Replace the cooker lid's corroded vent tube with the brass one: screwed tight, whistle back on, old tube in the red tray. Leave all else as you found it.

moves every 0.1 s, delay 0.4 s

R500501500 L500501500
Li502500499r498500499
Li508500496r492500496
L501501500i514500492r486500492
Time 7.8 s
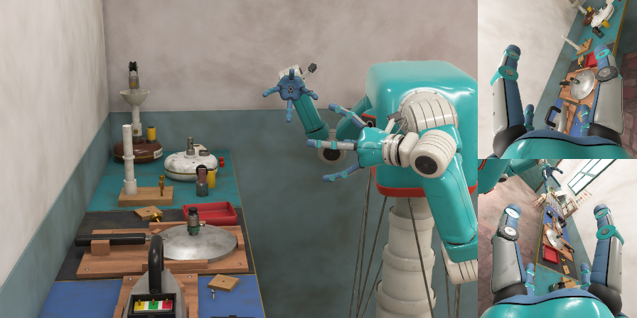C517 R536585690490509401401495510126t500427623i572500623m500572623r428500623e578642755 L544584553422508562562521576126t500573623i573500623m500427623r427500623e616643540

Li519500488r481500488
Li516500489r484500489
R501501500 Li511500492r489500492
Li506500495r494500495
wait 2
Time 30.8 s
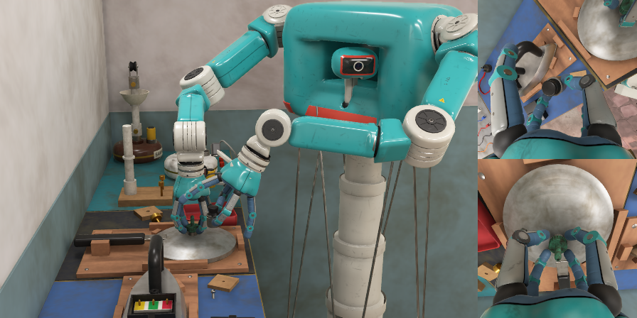C517 R471639578500600500420500440036t500475623i524500623m500524623r475500623e474572649 L487617534448585495491500600022t500517623i575500622m500482623r425500622e587576535

R501501500500550501500t500505500i496500500m500497500r505500500
R500500500500543500500t500506500i495500500m500496500r506500500
R500501501500534500500m500496500
R501501501500520500500t500506500i495500500m500496500r506500500
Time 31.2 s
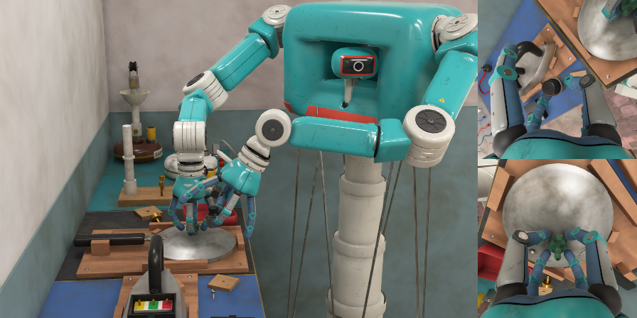C517 R471639578500600500401500514036t500475623i524500623m500524623r475500623e476576650 L487617534448585495491500600022t500517623i575500622m500482623r425500622e587576535

Rt500501499i495500500m500496500r506500499
Ri499500500m500496500r506500499
Rt500502499i498500499m500499500r502500499
R500501501500498501500t500516493i481500490m500483491r519500490
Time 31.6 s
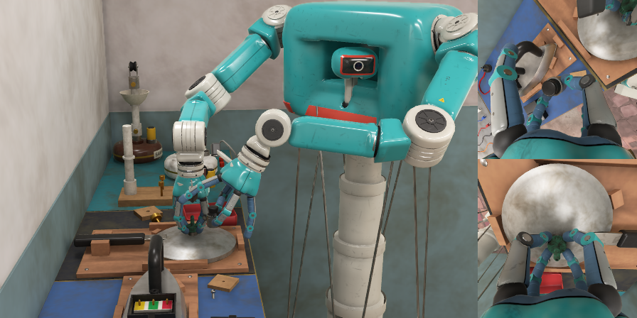C517 R471639578500600500425500566028t500480624i520500623m500521623r480500624e478578650 L487617534448585495491500600022t500517623i575500622m500482623r425500622e587576535

R500501501500486501500t500525486i468500478m500471480r532500478
R500501501500473500500t500525485i466500476m500469478r534500476
R499500501500461500500t500526484i465500475m500468477r534500474
R499500501500452500500t500528481i463500471m500465473r537500470
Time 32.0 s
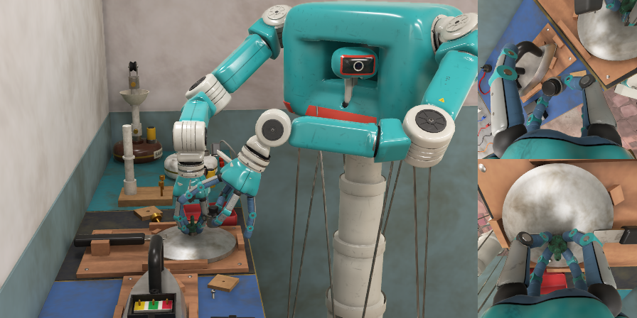C517 R471639578500600500426500568025t500481623i520500624m500519623r482500624e478578650 L487617534448585495491500600022t500517623i575500622m500482623r425500622e587576535

R499500501500449500500t500530478i460500466m500463469r539500465e492490500
R499500501500449500500t500531477i459500464m500461467r540500463
R499500501500448500500
R498500501500448500500
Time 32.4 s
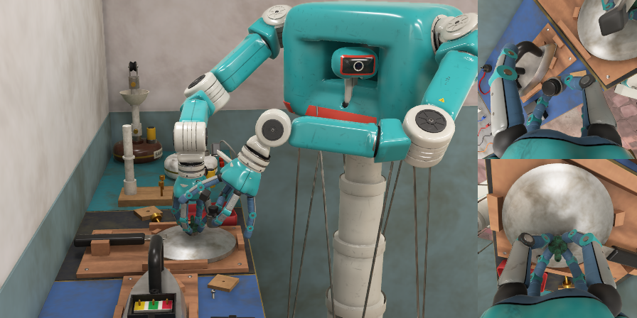C517 R471639578500600500404500528021t500483623i518500622m500517622r484500623e477577650 L487617534448585495491500600022t500517623i575500622m500482623r425500622e587576535

R498500501500448500500
R498500501500448500500
R498500501500448500500
R498500500500448500500e496490498
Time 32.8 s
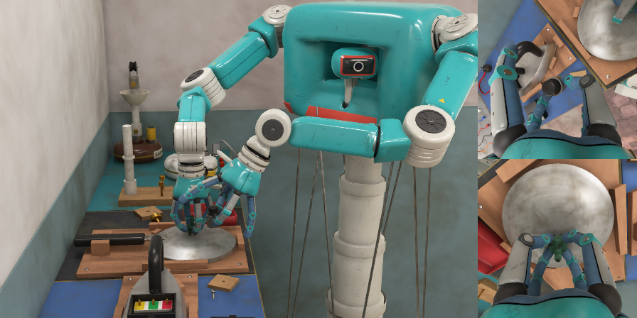C517 R471639578500600500412500453020t500483623i518500622m500517622r484500622e475574650 L487617534448585495491500600022t500517623i575500622m500482623r425500622e587576535

R498500500500449500500
R498500500500449500500
R498500500500448501500
R498500500500448501500
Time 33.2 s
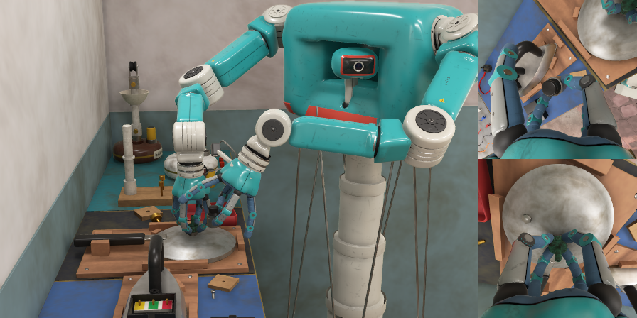C517 R471639578500600500471500404020t500483623i518500622m500517622r484500622e474572649 L487617534448585495491500600022t500517623i575500622m500482623r425500622e587576535

R498500500500448500500
R498499500500448500500
R499499500500448500500e497492499
R499500500500448500500
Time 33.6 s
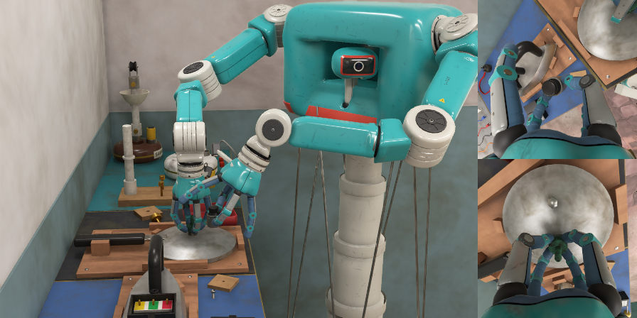C517 R471639578500600500546500411020t500483623i518500622m500517622r484500622e473569648 L487617534448585495491500600022t500517623i575500622m500482623r425500622e587576535

R499500500500448500500
R499499500499448500500
R499499500499448500500
R499499500500448500500
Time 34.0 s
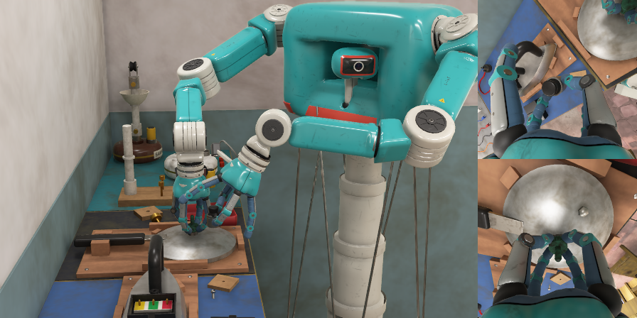C517 R471639578500600500595500469020t500484622i518500622m500517622r484500622e472567648 L487617534448585495491500600022t500517623i575500622m500482623r425500622e587576535

R499500500500448501500e499492497
R499500500500449501500t500524484i466499475m501468477r533499475
R499499500500456500500t500509496i487500494m500487494r513500494
R499500500500466500500t500499500i501500500m500501500r499500500
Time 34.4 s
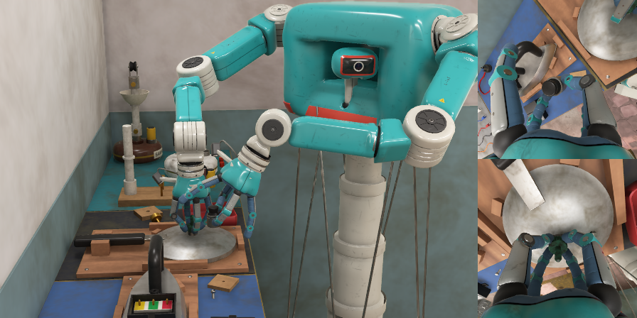C517 R471639578500600500589500545020t500484622i518500622m500517622r484500622e471565647 L487617534448585495491500600022t500517623i575500622m500482623r425500622e587576535

R499500500500480500500t500498500i502500500m500502500r498500500
Rt500497500i503500500m500502500r498500500
R499500500500511500500t500496500i504500500m500503500r497500500
R500500501499527500500t500495500i504500500m500505500r495500499
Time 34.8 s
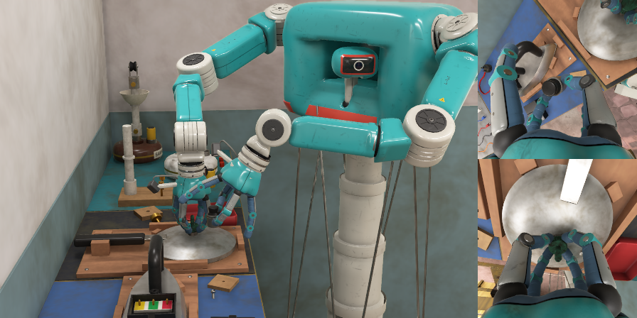C517 R471639578500600500540500592022t500483623i518500623m500518622r483500623e471563647 L487617534448585495491500600022t500517623i575500622m500482623r425500622e587576535

R501500501499539501500m500505500r495500499
R501500501500547501500i502500500m500503500
R501500501500551500500t500499500m500501500r498500500e499499500
R500500501500552500500
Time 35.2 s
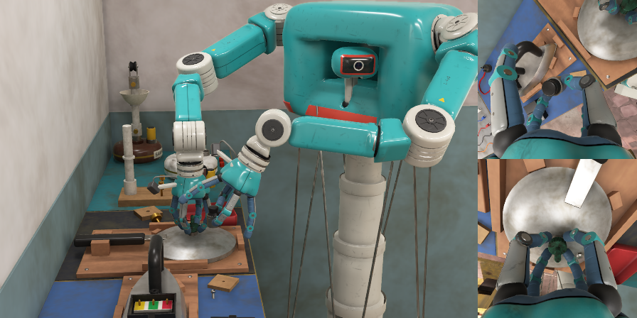C517 R470639578500600500541500591030t500479623i522500623m500522623r479500623e471563646 L487617534448585495491500600022t500517623i575500622m500482623r425500622e587576535

R500500501500552500500
R501501501500551500500
R501501500500551500500
R501501501500552500500
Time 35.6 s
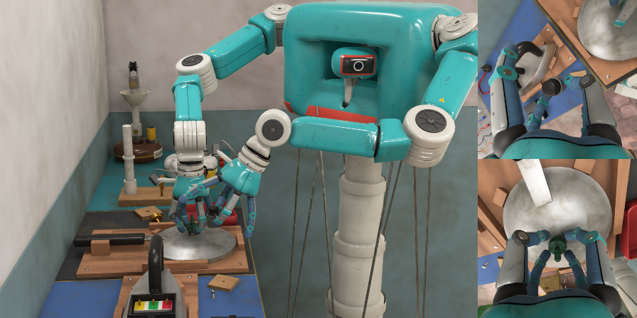C517 R470639578500600500590500543036t500476623i524500623m500525623r475500623e471564647 L487618534448585495491500600022t500517623i575500622m500482623r425500622e587576535

R501500501500552501500
R501500500500551501500
R501501500499551500500
R501501501499552500500e500502502
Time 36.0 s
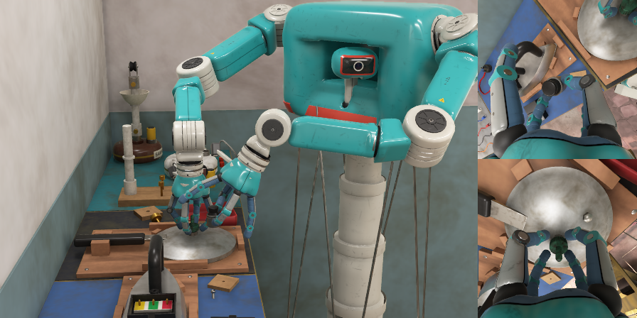C517 R470639578500600500595500468036t500476623i524500623m500525623r475500623e472566648 L487617534448585495491500600022t500517623i575500622m500482623r425500622e587576535

R500500501500551500500
R500500501500551500500
R501501501500552500500
R501501501500552500500
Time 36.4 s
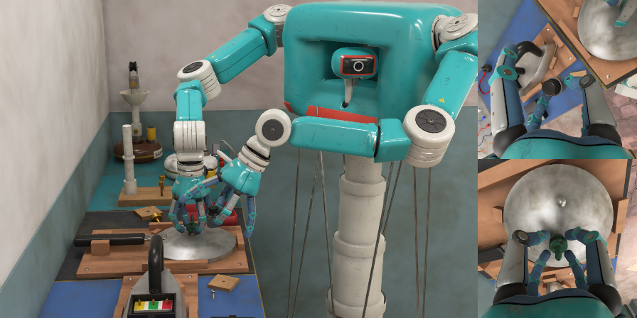C517 R471639578500600500545500411036t500476623i524500623m500525623r475500623e472568649 L487617534448585495491500600022t500517623i575500622m500482623r425500622e587576535

R501501500500551501500
R501501501500551501500
R501500500500552500500e502504501
R501500501500552500500
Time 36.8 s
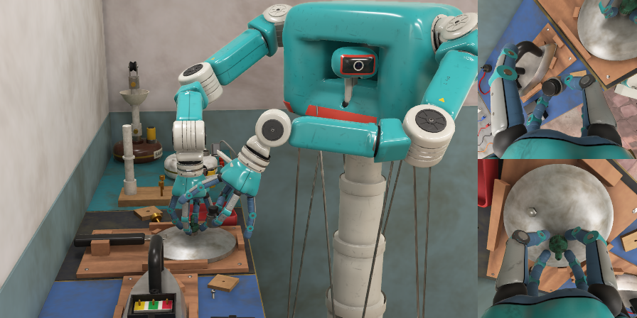C517 R470639578500600500470500405036t500476623i524500623m500525623r475500623e473570649 L487617534448585495491500600022t500517623i575500622m500482623r425500622e587576535

R501500501500551500500
R501501501499551501500
R501501500500551501500e503505501
R501501500500550500500t500504500i496500500m500497500r503500500
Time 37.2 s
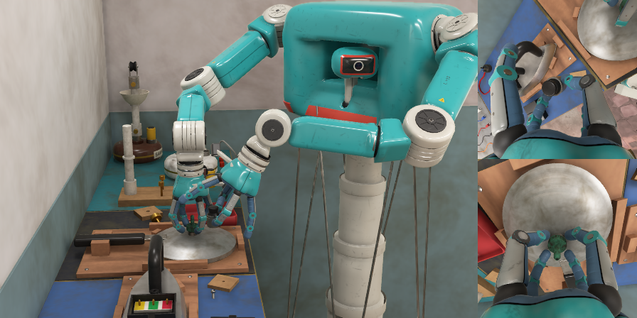C517 R470639578500600500412500452036t500476623i524500623m500525623r475500623e475573649 L487618534448585495491500600022t500517623i575500622m500482623r425500622e587576535

R501500500500544500500m500496500
R501501501500534500500t500504500i496500500r504500500
R501500501500519501500t500504500i496500500m500496500r504500500
R500500501500507501500t500504500i496500500m500496500r504500500
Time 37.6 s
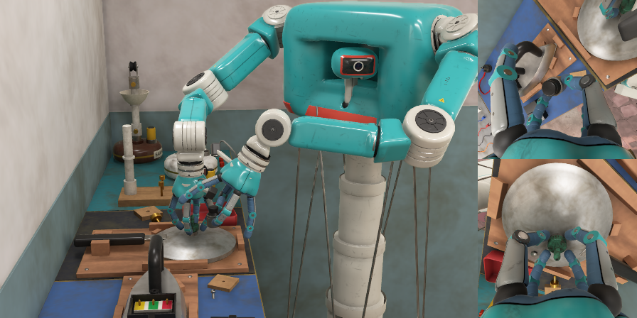C517 R470639578500600500404500527036t500476623i524500623m500525623r475500623e476576650 L487617534448585495491500600022t500517623i575500622m500482623r425500622e587576535

Rt500499500i496500500m500496500r504500500
R500501501t500499500i500500499m500496501r504500501
R500501501500497500500i500500499m500496500r499500500
R501501501500486500500t500507498i491500497m500493497r508500497
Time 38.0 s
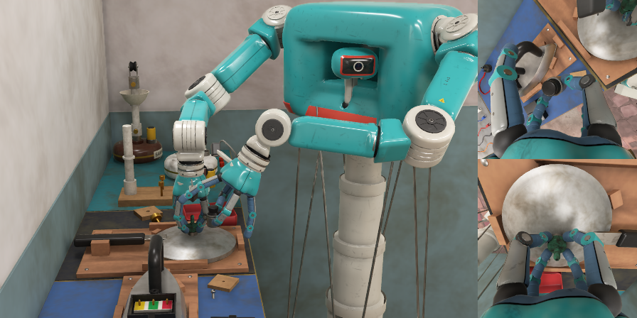C517 R471639578500600500423500564028t500480623i520500623m500521623r479500623e478578650 L487617534448585495491500600022t500517623i575500622m500482623r425500622e587576535

R501502500500473500500t500520490i473500485m500476485r525500485
R501501500500461499500t500529481i461500471m500464471r537500471e495492499
R500501500500453499500t500523485i468500477m500470478r531500478
R500501500500450500500t500524484i466500475m500469476r532500476
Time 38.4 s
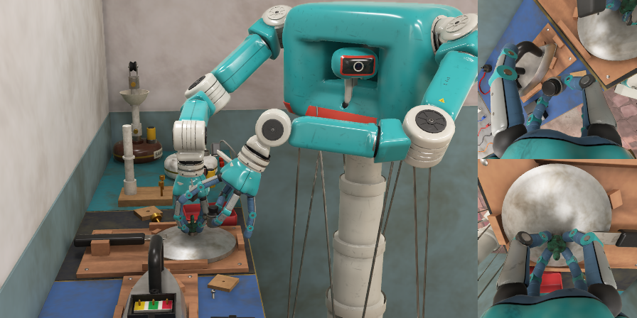C517 R470639578500600500420500561026t500479624i520500623m500518624r480500624e478578650 L487617534448585495491500600022t500517623i575500622m500482623r425500622e587576535

R500500501499449500500t500524484m500468476r533500476
R500500501500448500500t500525484i465500474r533500475
R500500501500448500500i465500473m500467475r534500475
R500500501500449500500t500528480i462500468m500464470r537500470e495490499
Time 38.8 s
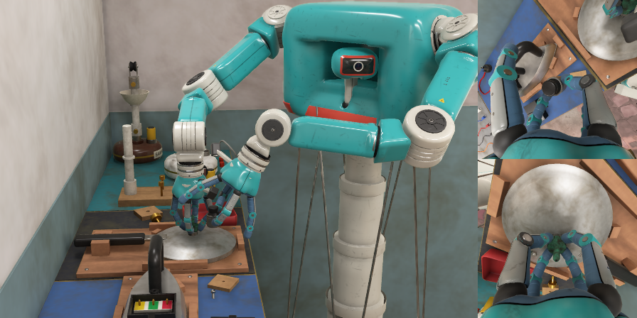C517 R471639578500600500400500504021t500482622i517500622m500516622r483500622e476575649 L487617534448585495491500600022t500517623i575500622m500482623r425500622e587576535

R500500501500449500500t500529478i460500465m500463467r538500467
R500500501500449500500t500530478i460500464m500462466r539500466
R499500501500448500500m500462467
R499500501500448500500r538500467
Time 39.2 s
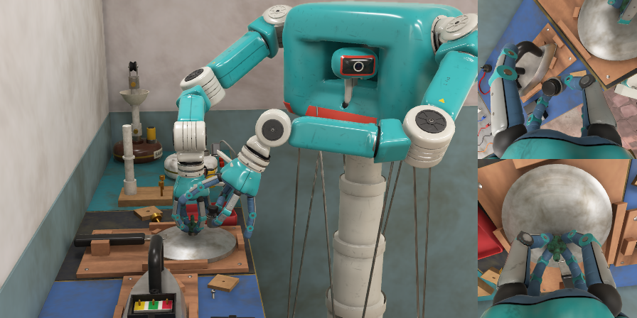C517 R471639578500600500426500433021t500482622i517500622m500516622r483500622e474573650 L487617534448585495491500600022t500517623i575500622m500482623r425500622e587576535

R499500501500449501500
R499500501500449501500
R499500501500448500500
R499500502500448500500e496491498
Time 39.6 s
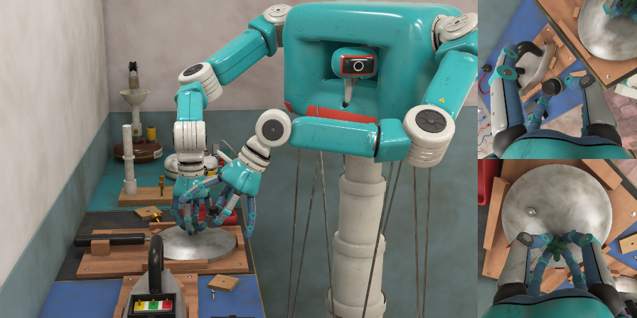C517 R471639578500600499493500400020t500482622i517500622m500516622r483500622e473570649 L487617534448585495491500600022t500517623i575500622m500482623r425500622e587576535

R499500502500449501500
R498500501500449501500 Lt500485492m500518490
R498500501501448500500
R498500501501449500500
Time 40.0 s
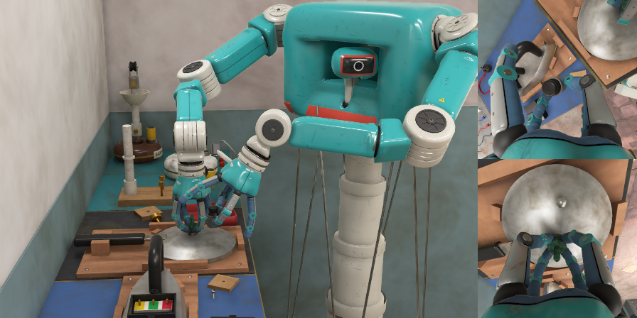C517 R471639578501600499565499424020t500482622i517500622m500516622r483500622e472568649 L487617534448585495491500600022t500517623i575500622m500482623r425500622e587576535

R498500501500449501500
R498499501499448501500
R498499501500449500500
R498500500500449500500
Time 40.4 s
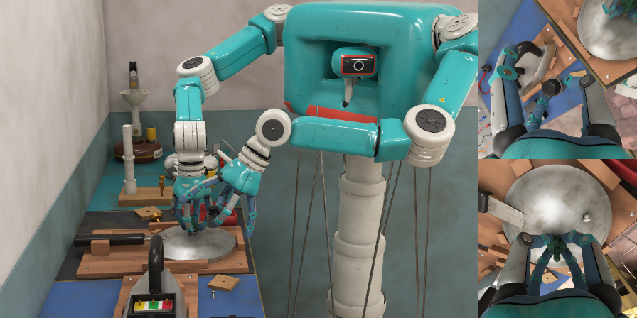C517 R471639578501600500600499491020t500483622i517500622m500516622r483500622e472566648 L487617534448585495491500600022t500516623i575500622m500481623r425500622e587576535

R498500500500450500500t500523485i467501475m500469477r532501477e498493498
R498499500500457501500t500509496i487500494m500488494r512500494
R498500500500466501500t500499500i501500500m500501500r499500500
R498500500499479500500t500498500i502500500m500502500r498500500
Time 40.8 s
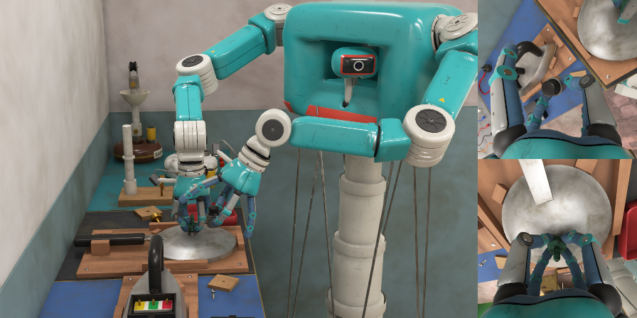C517 R471639578500600500578500563020t500482622i517500622m500516622r483500622e471564648 L487617534448585495491500600022t500516623i575500622m500481623r425500622e587576535

R499500500499494500500t500497500i503500500m500502500r498500500
R499500500500511500500t500497500i503500500m500502500r498500500
R500500500500527500500
R501500500500540500500t500499500m500501499r500500499
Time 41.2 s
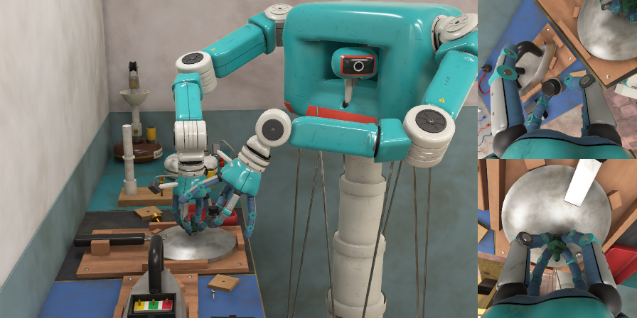C517 R471639578500600500530500595024t500481623i518500623m500518622r481500622e471563647 L487617534448585495491500600022t500516623i575500622m500481623r425500622e587576535

R501500501500547500500
R501500500500550500500e500500500
R501500500500551501500
R501500500500552501500
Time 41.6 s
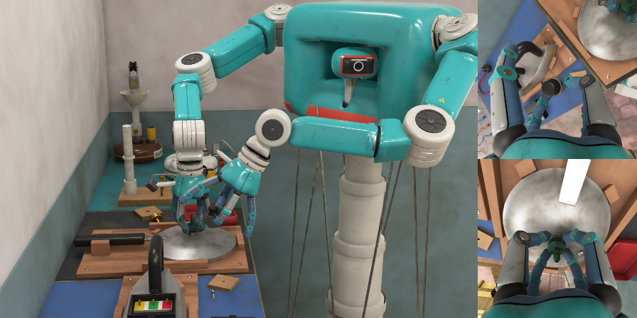C517 R470639578500600500552500585030t500478623i521500623m500521623r478500623e471563647 L487617534448585495491500600022t500516623i575500622m500481623r425500622e587576535

R501501500499552500500
R501501501499551500500
R501501501500551500500m500498500
R501500500500552500500m500499500
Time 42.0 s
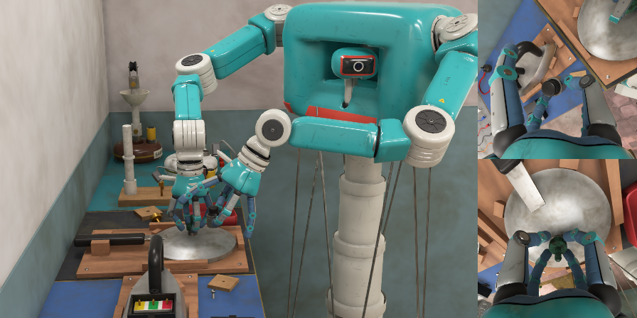C517 R470638578500600500596500526031t500478622i521500623m500522622r478500622e471564647 L487617534448585495491500600022t500516623i575500622m500481623r425500622e587576535

R501500500500551500500e501501500
R501501501500551500500
R501501501500552500500
R501501501500551500500
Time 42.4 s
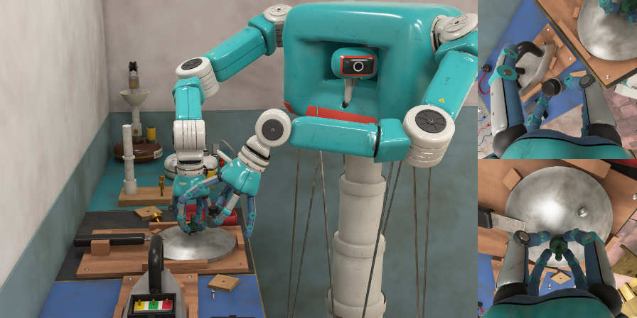C517 R470638578500600500587500451031t500478622i521500623m500522622r478500622e471566648 L487617534448585495491500600022t500516623i575500622m500481623r425500622e587576535

R500500500500551500500i501500500m500501501r499500501
R500501501500551500500t500499500i502500500m500502501r498500501
R501501501500552501500e501503501
R501500501500552501500t500498500i502500500m500502500
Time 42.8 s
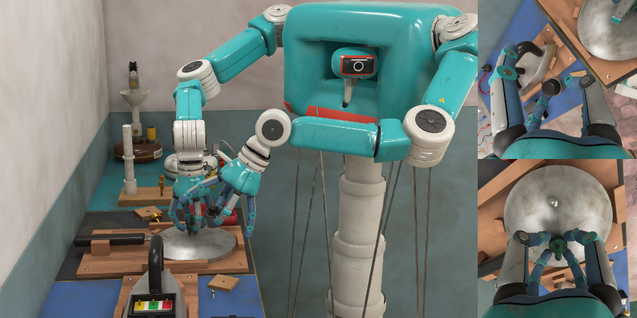C517 R471638578500600500529500404030t500478622i522500623m500521622r478500622e472568649 L487617534448585495491500600022t500516623i575500622m500481623r425500622e587576535

R501500500500551500500m500502500r499500500
R501501501500551500500
R501501501500552500500r499500500
R501500501500552501500
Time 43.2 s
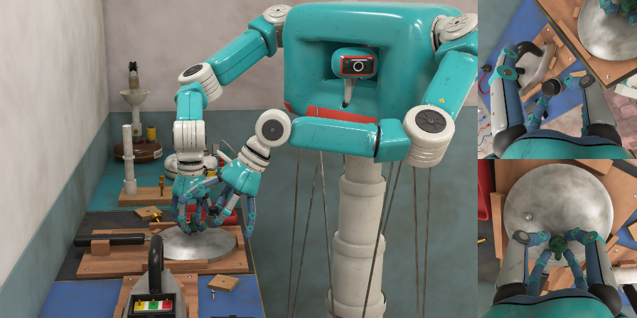C517 R470638578500600500454500411032t500477622i523500623m500523623r477500623e473570649 L487617534448585495491500600022t500516623i575500622m500481623r425500622e587576535

R501501501500551501500e502504501
R501501500499551500500
R500500500499550500500t500503500i497500500m500497500r503500500
R501501501500543500500i496500500m500496500r504500500
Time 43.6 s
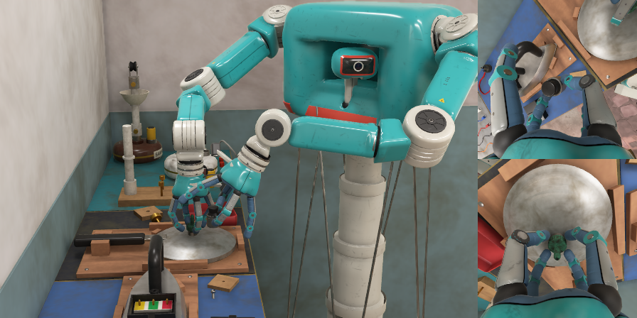C517 R471638578500600500405500469035t500476622i524500623m500524623r476500623e475573649 L487617534448585495491500600022t500516623i575500622m500481623r425500622e587576535

R501501501500534501500t500503500m500496500
R501500501500520501500t500503500i496500500m500496500r504500500
R501500500t500503500i496500500m500496500r504500500
Rt500503500i496500500m500496500r504500500
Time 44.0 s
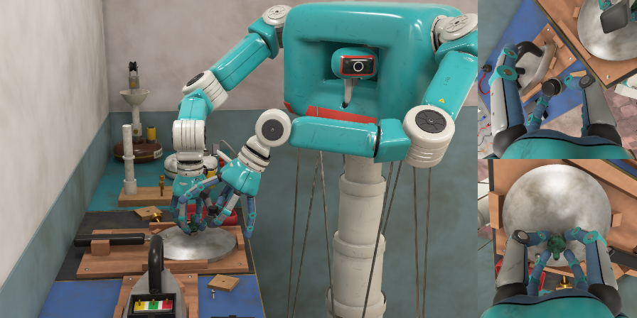C517 R470638578500600500409500542033t500477622i523500623m500523623r477500623e476576650 L487617534448585495491500600022t500516623i575500622m500481623r425500622e587576535

Rt500499500i496500500m500495500r505500500
R500501501500497500500t500504498i492500497m500492497r508500497
R500501501500485500500t500517491i475500485m500475485r525500485
R500501500500471500500t500528482i463500470m500463470r538500469
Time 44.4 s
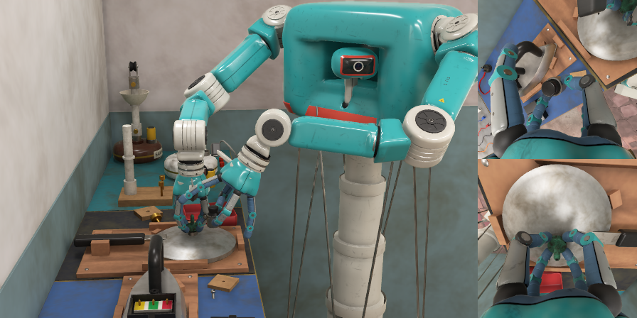C517 R471638578500600500422500563026t500480623i519500623m500519623r480500623e477577650 L487617534448585495491500600022t500516623i575500622m500481623r425500622e587576535

R501501500500458500500t500530478i460500463m500461464r540500463e495491499
R501500500500449500500t500529479i461500465m500462465r540500464
R500500500500445500500m500462466r539500466
R500500500500445500500t500528480i461500466
